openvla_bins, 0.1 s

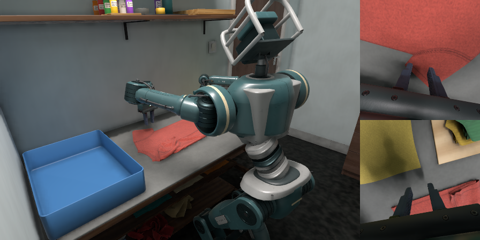R 166 -56 1411, 9 93 35, 61 23 -76, 34. L -178 11 1257, 3 92 40, -67 31 -67, 34. Base. Camera 570, -4 -92 -40

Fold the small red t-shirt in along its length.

128 131 129 128 128 128 79 128 131 129 128 128 128 78 128 128 128
